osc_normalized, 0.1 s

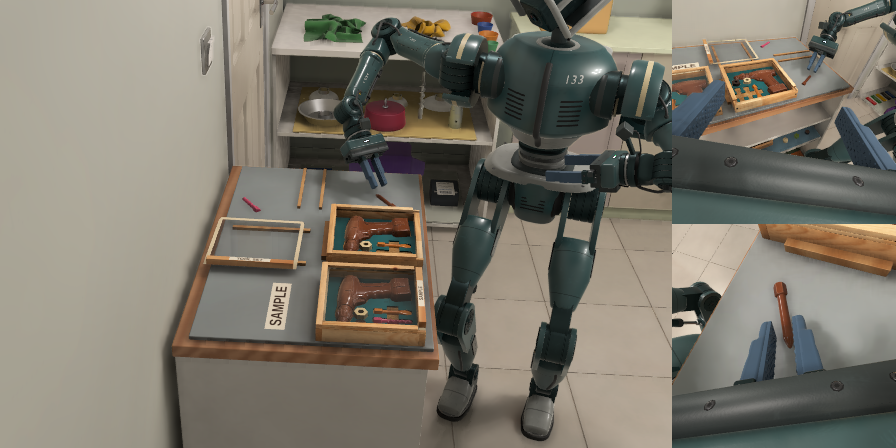R 234 -361 49, 45 60 -66, 81 -59 1, 18. L 433 97 283, -14 -96 -25, -98 17 -10, 110. Base. Camera 2007 234 1032, -80 -32 -51, -39 92 3

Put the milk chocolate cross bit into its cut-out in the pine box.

[0.032, 0.043, -0.033, 0.000, 0.000, 0.000, 0.67, 0.000, 0.000, 0.000, 0.000, 0.000, 0.000, -1.00, 0.000, 0.000, 0.000]
